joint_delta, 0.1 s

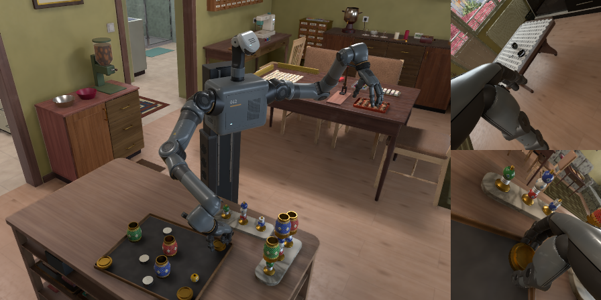R joints 39 54 -31 63 100 -93 -99, 558 -372 43, 1 0 -100, -24 97 0, 47, tips 16 15 123, 26 79 125, 6 79 124, -13 40 62. L joints 0 77 47 120 85 -103 20, 423 462 445, 0 0 -100, -100 0 0, 96, tips 17 13 122, 29 -106 123, 6 -107 125, -18 -107 121. Torso joints 675. Camera 1442 -857 1020, -76 43 -49, 49 87 2

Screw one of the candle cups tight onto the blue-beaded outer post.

R508505501545505477522485t502520497i499490499m500489498r500500497 L500499500499500500499500
